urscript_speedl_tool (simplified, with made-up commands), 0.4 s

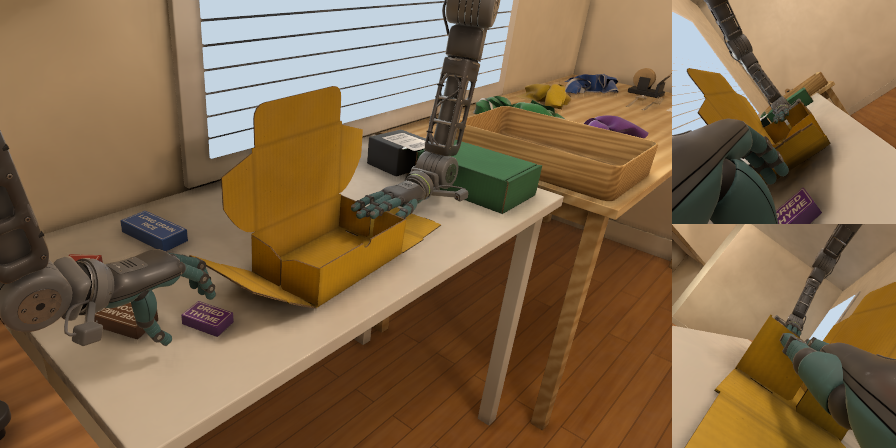R 119 538 992, -41 79 -46, -51 -62 -60, 28, tips 55 104 74, 27 144 96, 4 150 106, -17 145 98. L -188 470 630, 30 89 35, -56 46 -69, 68, tips 15 -5 124, 21 -88 126, 4 -88 125, -12 -88 122. Base. Camera 1271, 2 46 89, 100 -4 0

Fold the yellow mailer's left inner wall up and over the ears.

right: speedl(in_tool([0.000, 0.000, 0.000, 0.00, 0.00, 0.00]), a=5)
right: rq_move(221)
right: set_thumb([0.000, 0.000, 0.000])
right: set_index([-0.003, -0.003, 0.005])
right: set_middle([0.000, 0.000, 0.000])
right: set_ring([-0.002, 0.000, -0.001])
left: speedl(in_tool([0.002, 0.003, 0.003, 0.01, 0.00, 0.00]), a=5)
left: rq_move(74)
left: set_thumb([0.000, 0.000, 0.000])
left: set_index([0.000, 0.000, 0.000])
left: set_middle([0.000, 0.000, 0.000])
left: set_ring([0.000, 0.000, 0.000])
set_base([0.000, 0.000, 0.000])
